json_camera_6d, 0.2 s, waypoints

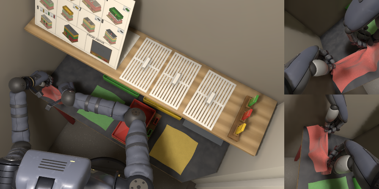R -395 7 1358, -2 35 94, -49 -82 30, 0, tips 18 46 122, 21 60 125, 4 47 125, -12 48 122, -28 50 109. L -508 -50 1375, -3 36 93, -50 80 -32, 0, tips 17 -51 123, 21 -65 125, 4 -52 125, -13 -54 122, -27 -56 110. Base. Camera 2115, 3 -35 -94
{"right": {"position": [-0.395, 0.007, 1.358], "rotation": [-0.869, 0.457, -0.190, -0.495, -0.817, 0.296], "gripper": 0.000, "thumb": [0.018, 0.046, 0.122], "index": [0.021, 0.060, 0.125], "middle": [0.004, 0.047, 0.125], "ring": [-0.012, 0.048, 0.122], "little": [-0.028, 0.050, 0.109]}, "left": {"position": [-0.508, -0.050, 1.375], "rotation": [0.866, 0.475, -0.154, -0.499, 0.804, -0.323], "gripper": 0.000, "thumb": [0.017, -0.051, 0.123], "index": [0.021, -0.065, 0.125], "middle": [0.004, -0.052, 0.125], "ring": [-0.013, -0.054, 0.122], "little": [-0.027, -0.056, 0.110]}, "base": [0.000, 0.000, 0.000]}

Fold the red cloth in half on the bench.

{"right": {"position": [-0.391, 0.005, 1.372], "rotation": [-0.868, 0.458, -0.190, -0.495, -0.817, 0.295], "gripper": 0.000, "thumb": [0.018, 0.056, 0.117], "index": [0.020, 0.052, 0.121], "middle": [0.004, 0.041, 0.123], "ring": [-0.012, 0.048, 0.122], "little": [-0.028, 0.050, 0.109]}, "left": {"position": [-0.504, -0.051, 1.390], "rotation": [0.866, 0.476, -0.153, -0.499, 0.805, -0.322], "gripper": 0.000, "thumb": [0.018, -0.067, 0.115], "index": [0.020, -0.055, 0.122], "middle": [0.004, -0.047, 0.123], "ring": [-0.013, -0.054, 0.122], "little": [-0.028, -0.057, 0.110]}, "base": [0.000, 0.000, 0.000]}
